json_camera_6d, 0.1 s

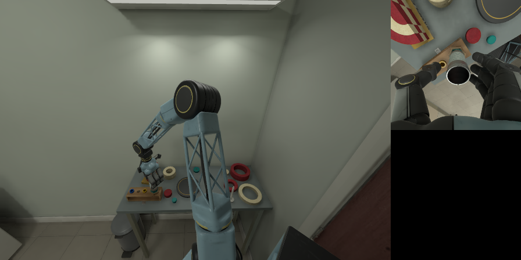R -286 328 854, 1 88 48, 80 28 -53, 69, tips 0 -47 176, 30 45 178, 0 45 178, -30 44 178. Camera 1722, 0 -88 -48
{"arm": {"position": [-0.286, 0.328, 0.854], "rotation": [0.602, -0.384, 0.700, 0.798, 0.280, -0.533], "gripper": 0.069, "thumb": [0.000, -0.047, 0.176], "index": [0.030, 0.045, 0.178], "middle": [0.000, 0.045, 0.178], "ring": [-0.030, 0.044, 0.178]}}

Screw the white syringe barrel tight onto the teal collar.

{"arm": {"position": [-0.285, 0.329, 0.854], "rotation": [0.493, -0.419, 0.763, 0.870, 0.228, -0.437], "gripper": 0.063, "thumb": [0.000, -0.043, 0.176], "index": [0.030, 0.041, 0.178], "middle": [0.000, 0.041, 0.178], "ring": [-0.030, 0.040, 0.178]}}
